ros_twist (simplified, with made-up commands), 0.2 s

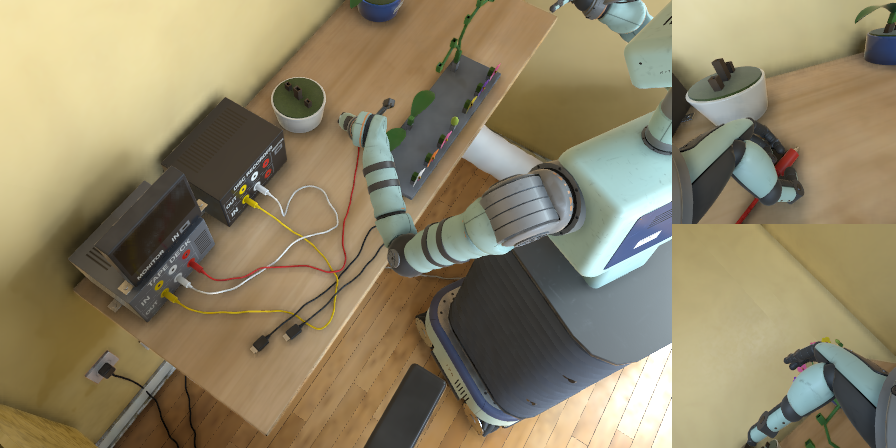R 489 -127 325, 7 99 12, 98 -9 19, 81, tips 13 -10 103, 18 89 104, 3 90 105. L 550 264 1, 20 -51 -84, -82 -56 15, 12, tips 14 -22 90, 15 -57 91, 5 -36 62. Base. Camera -211 701 1182, 41 -20 -89, -44 -90 0

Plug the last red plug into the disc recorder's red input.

right_twist: {linear: {x: -0.001, y: -0.002, z: 0.000}, angular: {x: 0.00, y: 0.00, z: 0.00}}
right_gripper: {position: 0.081}
right_thumb: {thumb_x: 0.000, thumb_y: 0.000, thumb_z: 0.000}
right_index: {index_x: 0.000, index_y: 0.000, index_z: 0.000}
right_middle: {middle_x: 0.000, middle_y: 0.000, middle_z: 0.000}
left_twist: {linear: {x: -0.010, y: 0.005, z: -0.008}, angular: {x: -0.06, y: 0.15, z: 0.25}}
left_gripper: {position: 0.014}
left_thumb: {thumb_x: 0.000, thumb_y: 0.000, thumb_z: 0.000}
left_index: {index_x: 0.000, index_y: 0.000, index_z: 0.000}
left_middle: {middle_x: 0.000, middle_y: 0.000, middle_z: 0.000}
cmd_vel: {linear: {x: 0.000, y: 0.000}, angular: {z: 0.00}}
